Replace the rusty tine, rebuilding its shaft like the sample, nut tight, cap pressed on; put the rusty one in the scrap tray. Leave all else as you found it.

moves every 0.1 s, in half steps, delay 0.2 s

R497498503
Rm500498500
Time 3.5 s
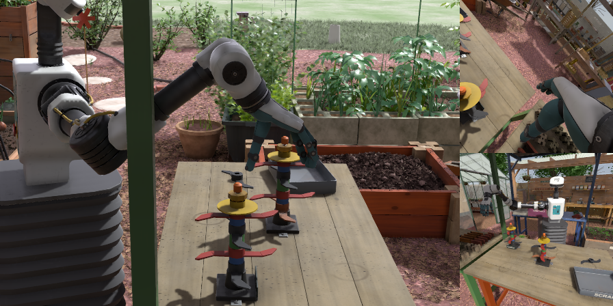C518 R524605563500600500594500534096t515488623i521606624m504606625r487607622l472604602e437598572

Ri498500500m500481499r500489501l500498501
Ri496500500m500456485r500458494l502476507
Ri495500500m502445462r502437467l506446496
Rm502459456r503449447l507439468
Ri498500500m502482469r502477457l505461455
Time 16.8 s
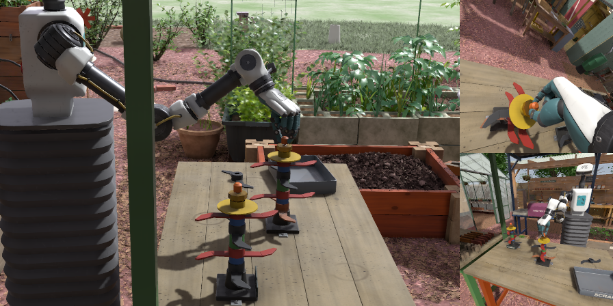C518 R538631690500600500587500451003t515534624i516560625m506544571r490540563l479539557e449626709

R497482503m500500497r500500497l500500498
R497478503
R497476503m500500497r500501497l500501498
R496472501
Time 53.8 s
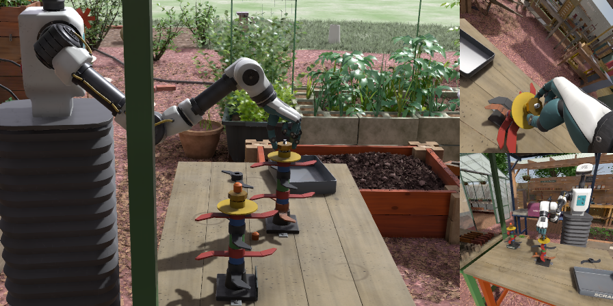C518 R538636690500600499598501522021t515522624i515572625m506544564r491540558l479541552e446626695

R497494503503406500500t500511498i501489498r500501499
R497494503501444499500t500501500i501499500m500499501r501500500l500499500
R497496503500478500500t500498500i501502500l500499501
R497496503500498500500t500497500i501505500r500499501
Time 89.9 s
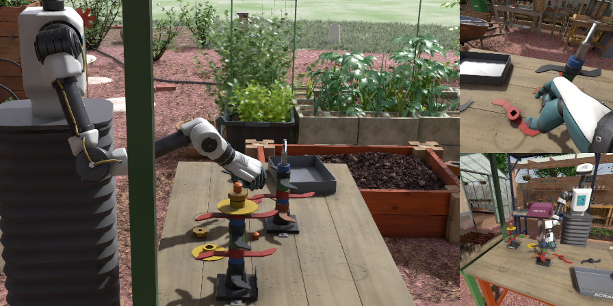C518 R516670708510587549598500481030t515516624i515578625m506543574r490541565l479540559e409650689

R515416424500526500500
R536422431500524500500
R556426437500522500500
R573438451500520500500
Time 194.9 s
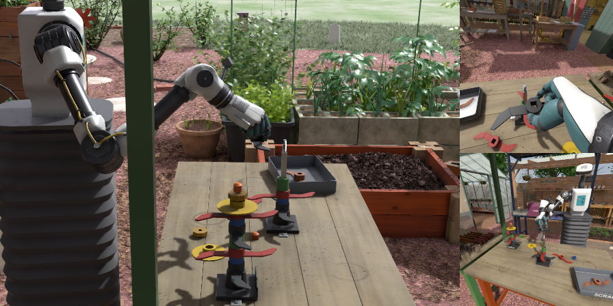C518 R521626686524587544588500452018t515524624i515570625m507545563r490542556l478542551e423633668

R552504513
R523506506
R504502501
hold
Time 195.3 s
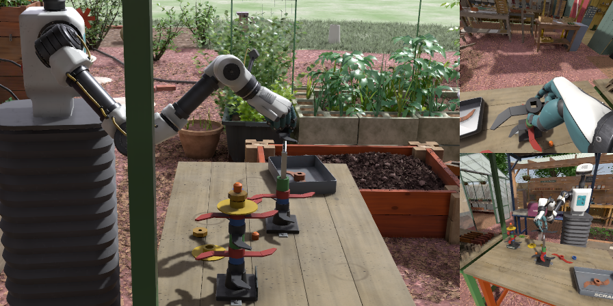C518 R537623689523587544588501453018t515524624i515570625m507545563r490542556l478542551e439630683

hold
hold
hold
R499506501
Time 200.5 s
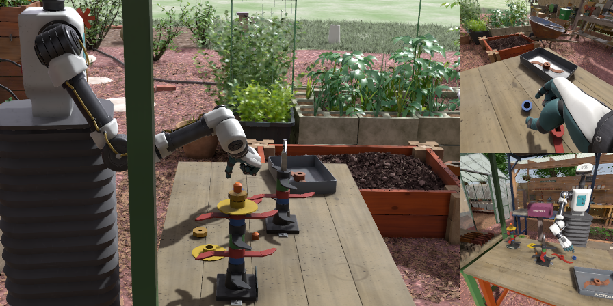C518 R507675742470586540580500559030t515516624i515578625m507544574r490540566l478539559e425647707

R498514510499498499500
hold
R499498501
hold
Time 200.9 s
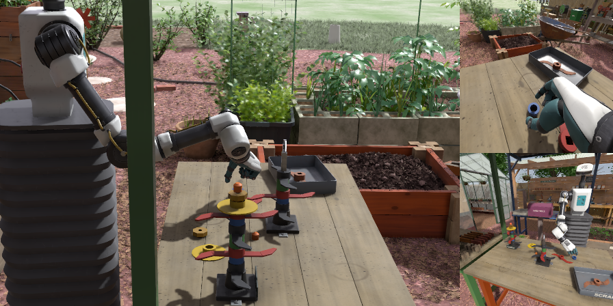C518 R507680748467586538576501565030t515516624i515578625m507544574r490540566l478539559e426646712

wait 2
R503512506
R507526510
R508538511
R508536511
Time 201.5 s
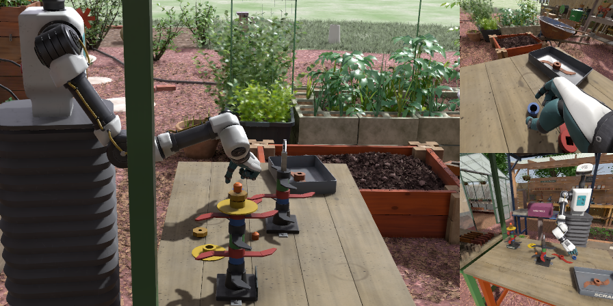C518 R507681748467587538576500565030t515516624i515578625m507544574r490540566l478539559e426646712

R504532507
R501526504501500499500t500505500i500495500
R499518501
R499508501i500495500
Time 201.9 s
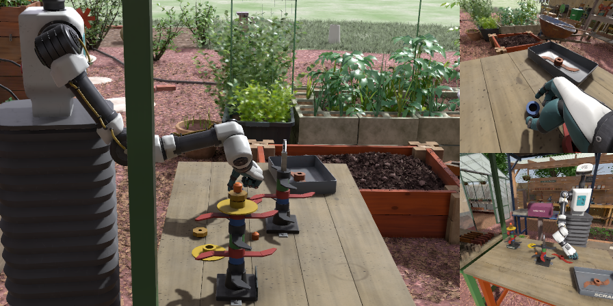C518 R509689749467587538576501565030t515516624i515578625m507544574r490540566l478539559e428645714

Rt500503500i500495500
Rt500503500i500495500
Rt500504500i500494500
R497498503t500504500i500494500
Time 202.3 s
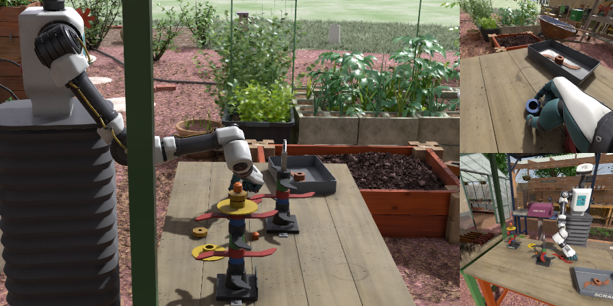C518 R509692749467587538576500565022t515520624i515572625m507544574r490540566l478539559e428645714

Rt500504500i501494500
Rt500502500i501496499
Rt500509498i501491497m500500498r500501498l501500499
Rt501515496i502485495m500500497r500500497l501500497
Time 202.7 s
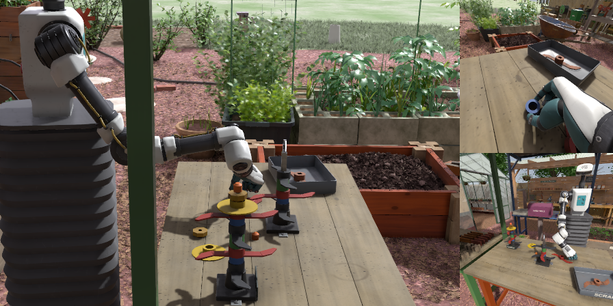C518 R509692750467587538576500565017t515523624i515567626m507544574r490540566l478539559e428645714

Rt501512497i502489497m500500497
R497486500t500507499i501494499m500500497r500500497
R499462499500502500500m500500497r500500497l500500498
R504434487500508500500m500500497l500500498
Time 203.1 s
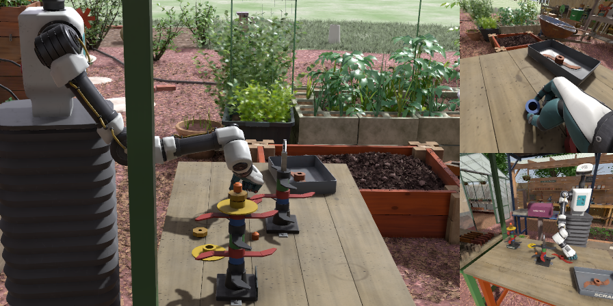C518 R509692750467587538576500565016t515524624i515566625m507544572r490540563l479539557e428645714

R513412470500518500500t501507499m500500497r500500497l500501498
R520404449500528500500
R528404437500536500500m500500497r500501498l500501498
R529408432500540500500
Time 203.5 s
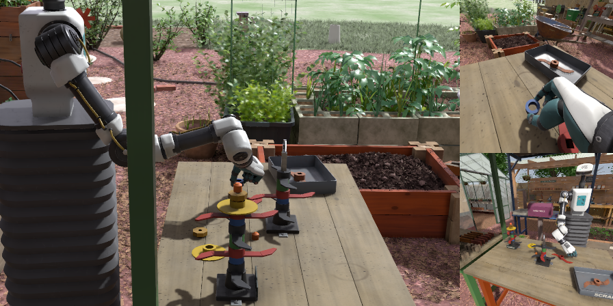C518 R510682747469587540579500561016t515524624i515566626m507544568r490540560l479540554e427646711

R529410432500540500500m500500497r500501499l500501498
R529410432500540500500
R531408431500540500500r499501499
R531408431500540500500
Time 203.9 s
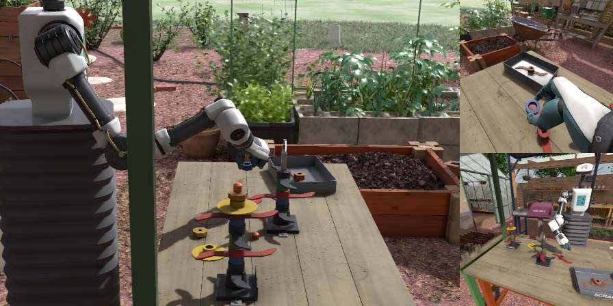C518 R516664734481587546592500539016t515524624i515566626m507544565r490541558l478541552e427645702

R529410432500540500500
R529408432500542500500
R529410432500542500500
R529414432500540500500
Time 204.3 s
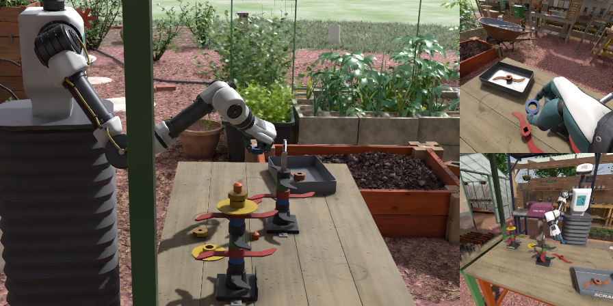C518 R523647720494587550599500512016t515524624i515566626m507544564r490542557l478541552e430641692

R529426432500540500500
R529442435500540500500
R531456434499542499500
R528470437499540499500
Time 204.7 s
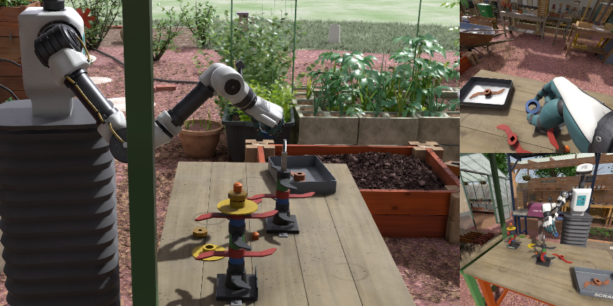C518 R529631706507586550599500485016t515524624i515566626m507544564r490542557l478541552e435635686

R525482442500536500500
R519492456500528500500t502509498i501491498m500501500r500501499
R512500472499518501500t502507498i501493498
R506504486497510500500
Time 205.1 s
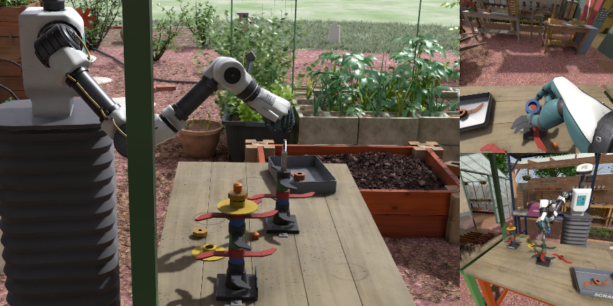C518 R536625693520586546591500459016t515524624i515566626m507544564r490542557l478541552e438631684

hold
Rt500507499
hold
hold
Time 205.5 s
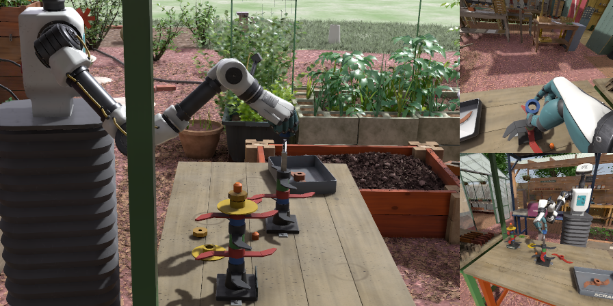C518 R538626689524587543587500451017t516524624i515566625m507545564r490542557l478542551e439631685

R494508500
R494520500
R496532499
R497536500
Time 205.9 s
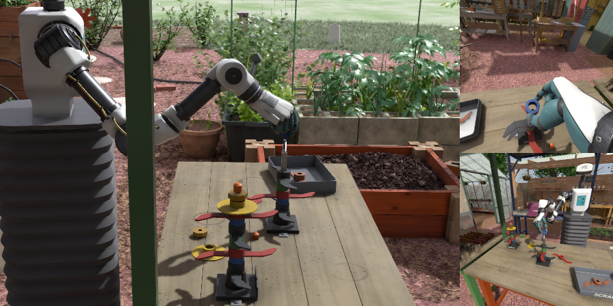C518 R538626689524587543587500451017t516524624i515566625m507545564r490542557l478542551e438631685

R497544503
R497546503
R497548503
R497548500
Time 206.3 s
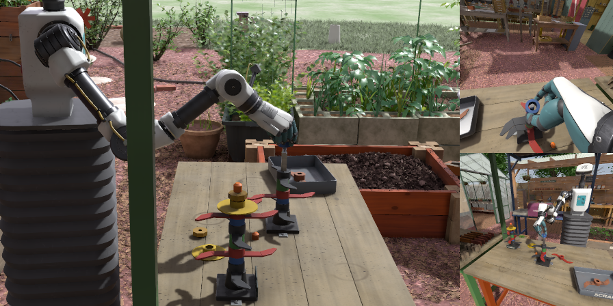C518 R538634688524587543587500451017t516524624i515566625m507545564r490542557l478542551e435634684

R496548501
R497546503
R497536503
R499524501
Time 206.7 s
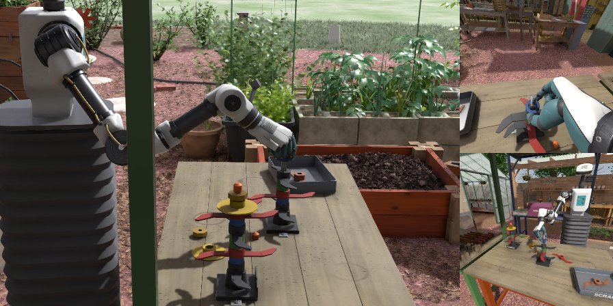C518 R538644689524587543587500451017t516524624i515566625m507545564r490542557l478542551e431638685

R499512501
hold
hold
hold
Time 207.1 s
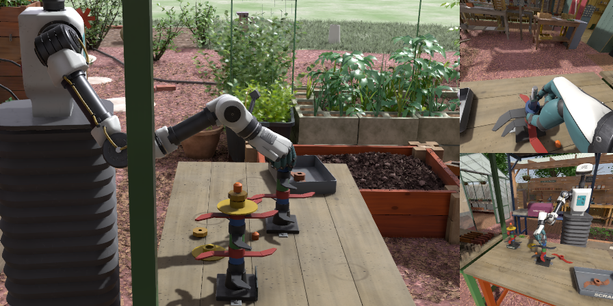C518 R538650688524587543587500451017t516524624i515566625m507545564r490542557l478542551e429639686

R497498503t500503499i500497499
Rt499500500i500499500
Rt500498500i500502500
Rt500496500i500504500
Rt500492500i500510500m500499503r500499502l500499502
Rt500494500i500509500m500499505r500499504l500499504
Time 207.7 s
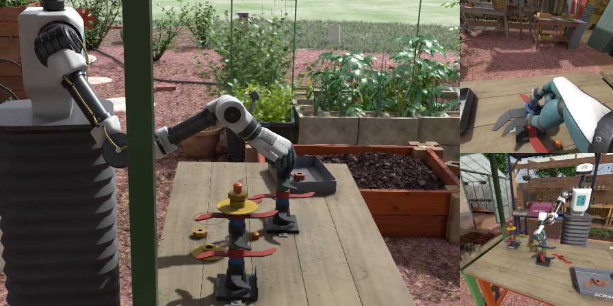C518 R538651689524587543587500451019t516523624i515567625m507545564r490542557l478542551e429639686

Rt499497500m499500506l500499503
Rm499500506r500497504l501498503
R490488490m500499505r500498504l501498503
R480476477t500499500i500501500m500499504l501499504
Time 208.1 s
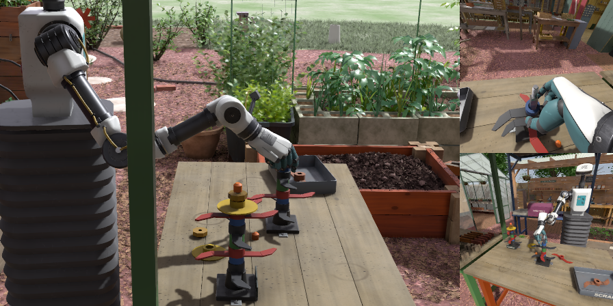C518 R538651689524587543587500451029t516516624i515577625m507544568r490541560l478540555e429639686

R455482471
R428504478500498500500r500500502
R415534505500492500500r500501502
R420548536500484500500
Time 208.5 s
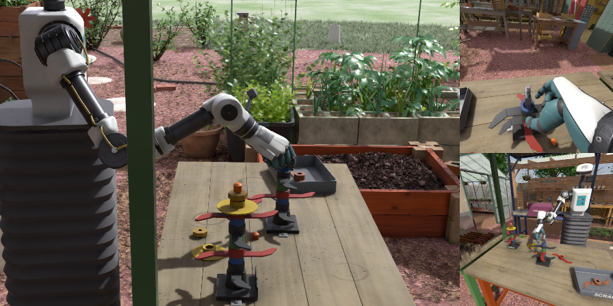C518 R534648685524587543587500451030t515516624i515578625m506543574r490539564l479539559e426639680

R443556567500476500500
R462556587500468500500
R476556596501464501500
R480554597501462501500
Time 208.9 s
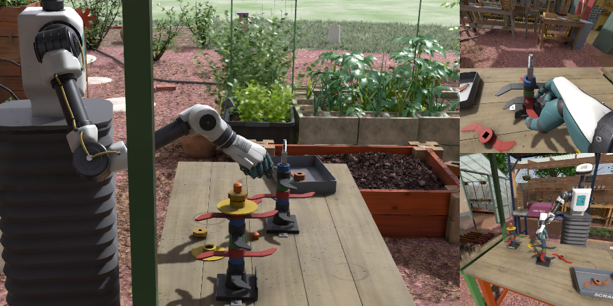C518 R519657690520587545591500459030t515515624i515578625m506543574r490540566l479539559e411644675

R480556597500464500500
R480552595501464499500
R482546582501470499500
R486538563500476500500
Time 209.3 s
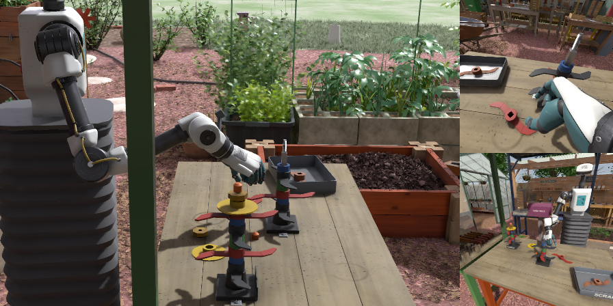C518 R515668709508587549598500483030t515515624i515578625m506543574r490540566l479539559e409650687

R492532541500484500500
R498526524
R500516508
R500506503
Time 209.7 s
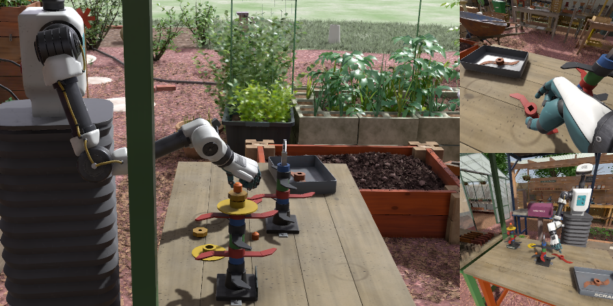C518 R512677722500587550600500500030t515515624i515578625m506543574r490540566l479539559e409653697

hold
hold
hold
R507512504
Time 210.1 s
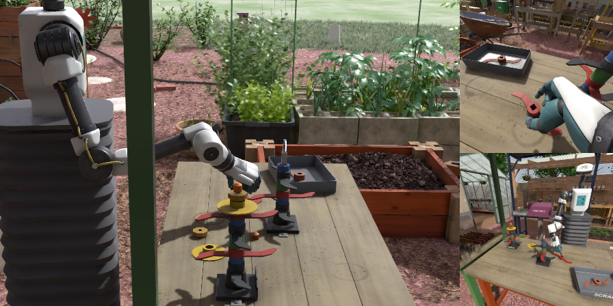C518 R512680723500586550600500501030t515515624i515578625m506543574r490540566l479539559e409653698

R516530504
R517540506
R513538504
R506534503
R501530501t500505500i500495500
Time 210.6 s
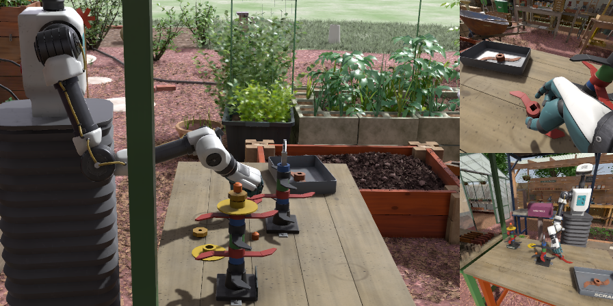C518 R515685723500586550600500501030t515515624i515578625m506543574r490540566l479539559e411652700

R499516501
R497506503
R499500501t500504500i500496500
R499500501t500504500i500496500
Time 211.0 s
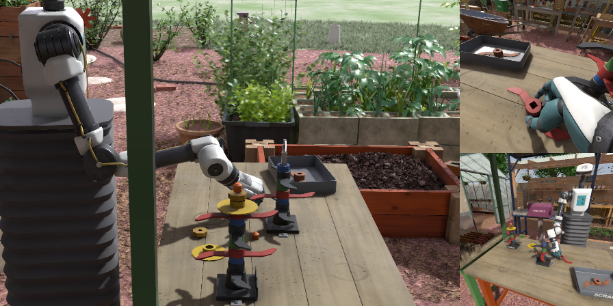C518 R516691723500586550600500501025t515519624i515575625m506543574r490540566l479539559e411652701

Ri500496500
Rt500504500i500501500
Rt500506499i500493499m500500499r500500499
Rt501514497i502485497m500500497r500500497l500501498
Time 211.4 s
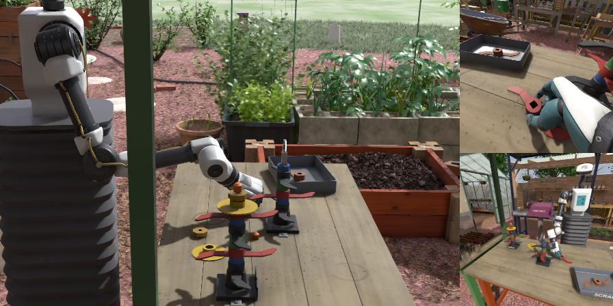C518 R516691723500586550600500501020t515522624i515572625m506543574r490540566l479539559e411652701

Rt502520494i503478494l501500497
R497484503m500500497r500500497l501500497
R497460503t501521494i502478493m500500497r500500497l501501498
R493430504500504500500m500500497r500500497l501500498
R484404504500510500500m500500497r500500497l500500498
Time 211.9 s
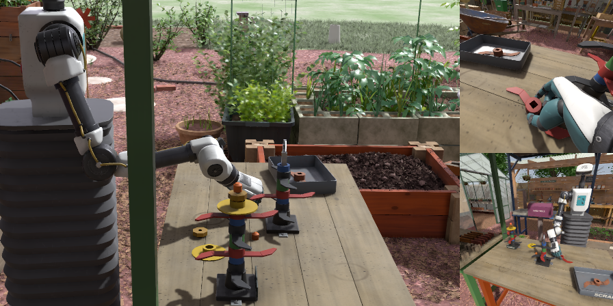C518 R516690724500586550600500501018t515524624i516570625m506543570r490540563l479539556e411653701

R473386507500518500500
R465378509500524500500t503521494i504479494m500500497r500501497l500500498
R469378508500530500500
R479376501500534500500m500500497r500501498l500501498
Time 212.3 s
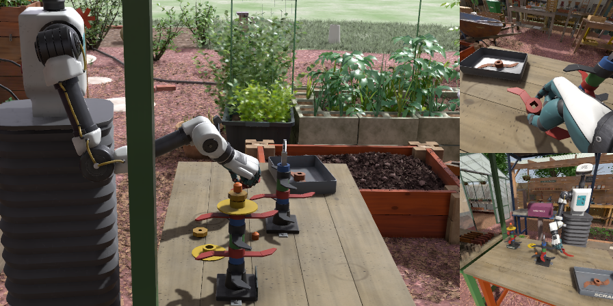C518 R513672724504587550600500492018t514524624i514570625m506543567r490540559l479540554e409653701

R499378490500536500500
R521382479500536500500
R541390468499538501500m500501499r499501499l500501499
R556398462500538500500
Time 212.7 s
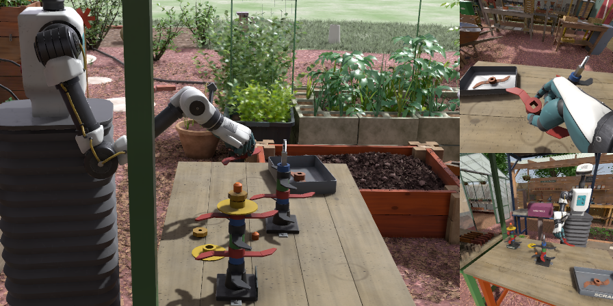C518 R510649723516586548595500470018t514524624i516570625m506543564r490541557l478540552e411653708

R561408454500538500500
R563414447500538500500t504521495m500501499r500502499
R560428436500540500500
R556450423500540500500
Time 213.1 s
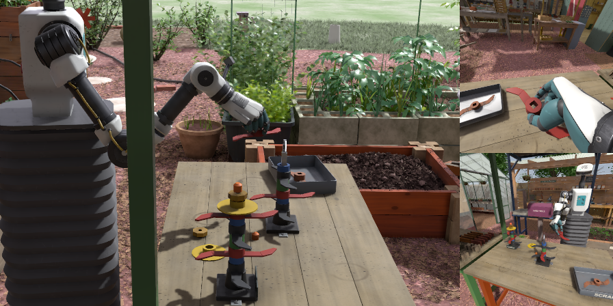C518 R522631715527586543584500446018t514524624i516570625m506544563r490542556l478541551e427646711

R552470413499540499500
R545482411499536499500
R532494430499526499500
R518502455499518499500
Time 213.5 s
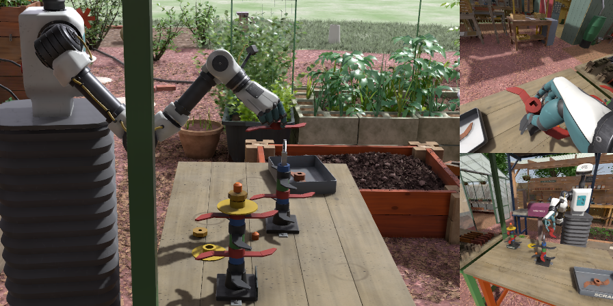C518 R533623699537587534567500426019t515524624i516570625m506545562r490543556l478541551e439637706

R506506480
hold
hold
hold
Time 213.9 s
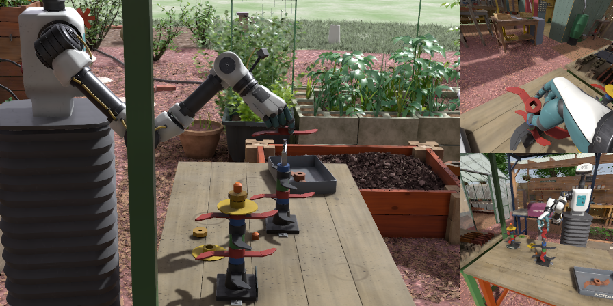C518 R537624690541586530559500419019t515524624i516570625m506545562r490543556l478541551e441634701

hold
R497506500500504500500
R496518499500508500500
R497526500500508500500
R496526501
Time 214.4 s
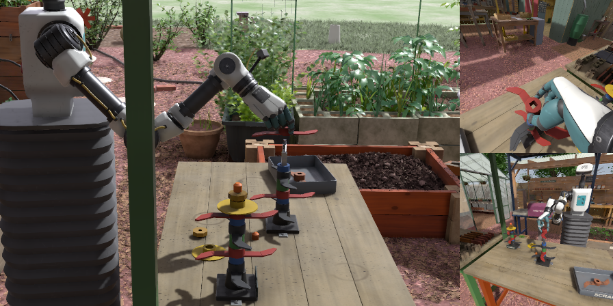C518 R537625690541586529559500419019t515524624i516570625m506545562r490543556l478541551e441634701

R497536503
R496546501
R499544501
R497540503
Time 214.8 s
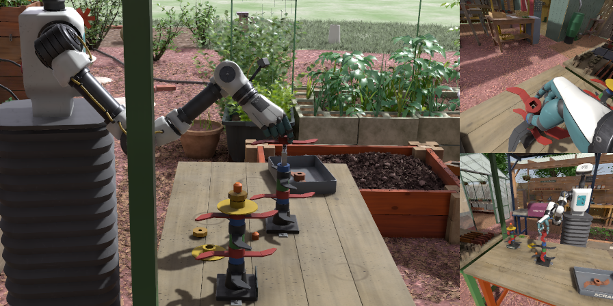C518 R537631689542587528556500417019t515524624i516570625m506545562r490543556l478541551e438637702

R497536503
R496538501
R497530500
R497522500
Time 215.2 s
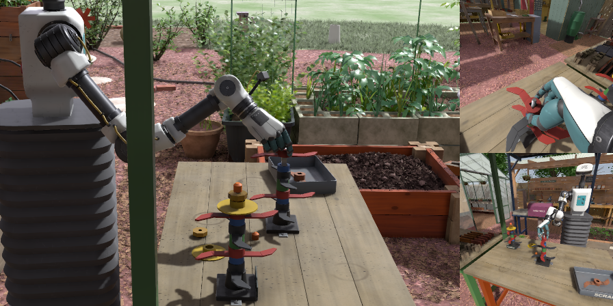C518 R537641689542587528556500417019t515524624i516570625m506545562r490543556l478541551e434640702

R497508503
R497500503
hold
hold
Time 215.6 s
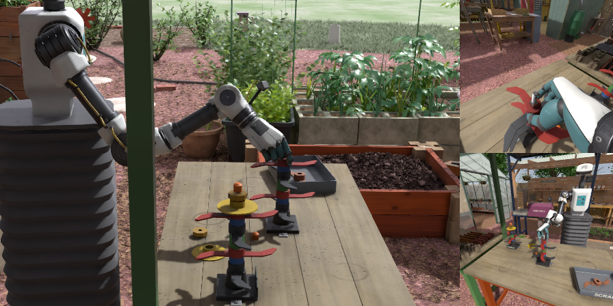C518 R537646689542586528556500417019t516524624i516570625m506545562r490543556l478541551e431642702

hold
R499498501500502500500t502516496i501484496
R499498501500504500500t501506499i500495499
R497498503500504500500t500499500i500501500
Rt500497500i501503500
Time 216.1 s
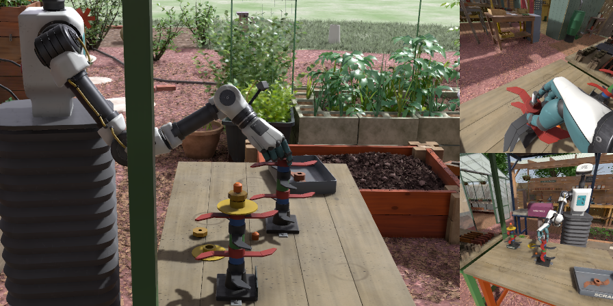C518 R537646689542586528556500417019t516524624i516570625m506545562r490543556l478541551e431642702

Rt500495500i501505500
Rt500491500i500508500m500499505r500498504l500500503
Rt499494500i499505500m500498507r500499503l500499503
R496494501m500499508r500498507l501498506
